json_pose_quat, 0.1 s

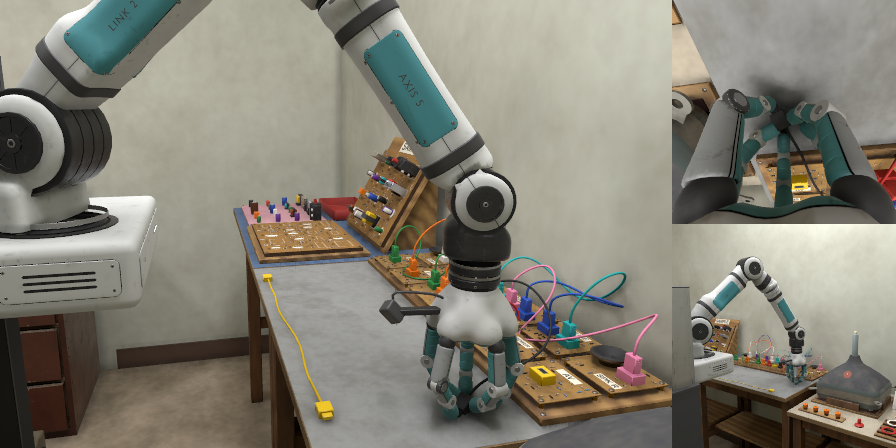R 544 -173 16, -1 -1 -100, 88 47 -1, 43, tips 0 -30 147, 14 -1 142, 17 24 147, -18 24 147, -15 -1 142. Base. Camera 237 -723 373, 24 95 -22, 97 -25 0
{"arm": {"position": [0.544, -0.173, 0.016], "rotation": [0.002, -0.516, -0.856, 0.004], "gripper": 0.043, "thumb": [0.000, -0.030, 0.147], "index": [0.014, -0.001, 0.142], "middle": [0.017, 0.024, 0.147], "ring": [-0.018, 0.024, 0.147], "little": [-0.015, -0.001, 0.142]}, "base": [0.000, 0.000, 0.000]}

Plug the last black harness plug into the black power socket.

{"arm": {"position": [0.552, -0.170, 0.026], "index": [-0.003, 0.000, 0.131], "little": [0.003, -0.001, 0.130]}}
